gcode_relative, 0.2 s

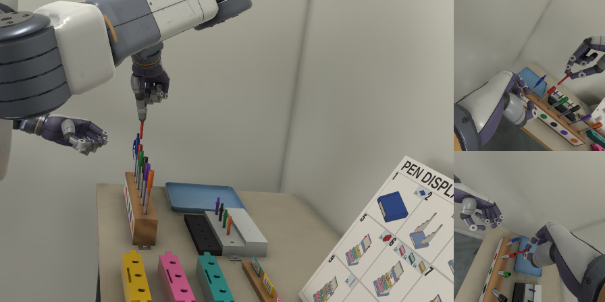R 582 168 993, 6 -6 -100, 74 67 1, 0, tips 15 38 124, 16 56 124, 6 44 66, -10 42 58, -21 41 53. L 537 262 899, 12 -93 -34, -99 -13 0, 7, tips 18 -31 106, 18 -63 108, 6 -44 74, -10 -41 66, -22 -39 60. Camera -258 -826 1245, 73 64 -23, 68 -73 13

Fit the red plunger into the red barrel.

T1 G91 G1 X0.3 Y-0.9 Z-9.1 A0.8 B-0.6 C0.0 S0.0
T2 G91 G1 X0.0 Y0.0 Z0.0 A0.0 B0.0 C0.0 S7.2
